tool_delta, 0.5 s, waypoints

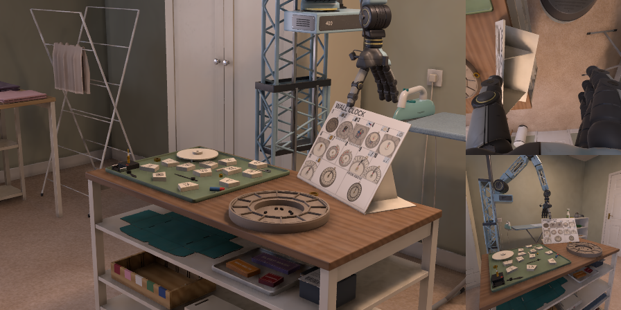R 475 426 2324, 0 100 0, 82 0 57, 152, tips 0 -94 176, 30 90 178, 0 90 178, -30 90 178. Base. Camera 708, 0 26 97, 100 0 0

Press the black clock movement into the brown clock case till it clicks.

R501499501500500500500t500501501 B501500531
